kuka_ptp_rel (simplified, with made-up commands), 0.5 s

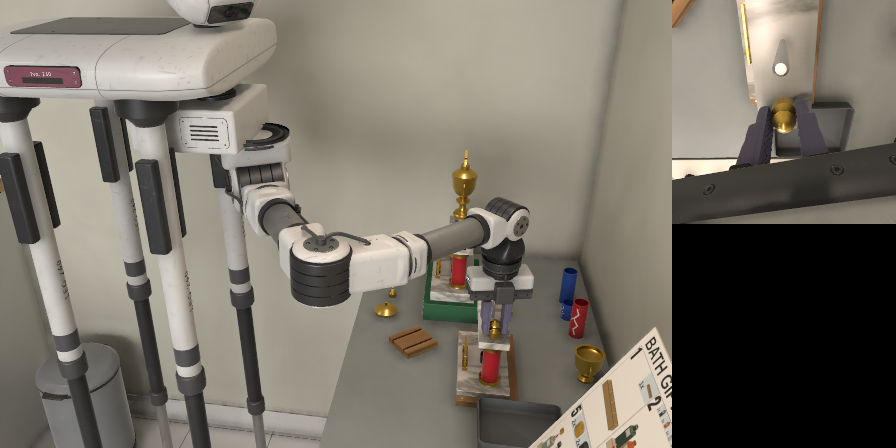R joints 63 90 -92 110 -90 89 -56, 706 -69 153, 0 0 -100, 98 22 0, 23. Torso joints 667. Base. Camera 625 -1096 856, -19 88 -44, 98 20 -3

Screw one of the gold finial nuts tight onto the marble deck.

PTP_REL {A1 0.12, A2 -1.75, A3 1.09, A4 0.15, A5 -1.51, A6 1.59, A7 58.53}
GRIP(13.2)
SET_torso({t1 0.9})
